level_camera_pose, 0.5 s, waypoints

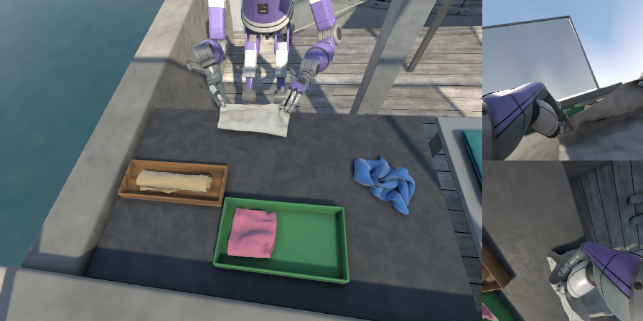R -150 751 731, 44 20 -88, -9 98 18, 0, tips 16 42 123, 21 54 125, 4 53 124, -13 49 122. L 90 774 720, -52 61 -60, 11 74 66, 0, tips 13 -41 124, 22 -48 125, 3 -47 126, -13 -47 122. Base. Camera 1647, -9 85 52, 99 11 0
R463688433544520412491598518000t500500500i500500500m500500500r500500500 L522693430448561440511574566000t500500500i500500500m500500500r500500500 B500500500

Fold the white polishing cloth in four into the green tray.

R463696438544521412490598518000t501514494i499490496m499497498 L523698434t504474488i497516493m502508495
